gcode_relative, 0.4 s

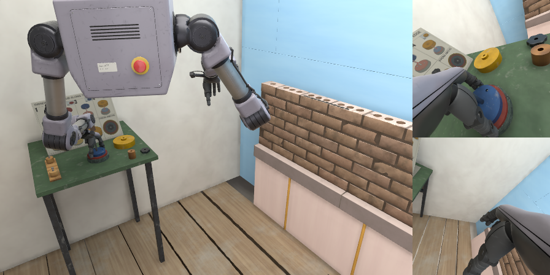R 446 -250 1159, 4 -1 -100, 100 -2 4, 96, tips 15 -12 123, 26 105 124, 5 106 125, -16 106 122, -40 102 103. L 479 340 895, 0 -1 -100, -97 23 0, 90, tips 15 6 125, 25 -97 127, 5 -101 126, -12 -42 57, -28 -39 52. Base. Camera -888 -205 1607, 90 -2 -44, -4 -100 -4

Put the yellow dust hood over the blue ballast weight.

T2 G91 G1 X0.1 Y-0.1 Z12.7 A0.0 B0.0 C0.0 S96.0
T2 M100 (thumb) -0.2 0.1 0.4
T2 M100 (index) 0.5 -3.4 -1.0
T2 M100 (ring) 0.2 0.7 4.5
T2 M100 (little) -0.1 0.7 4.2
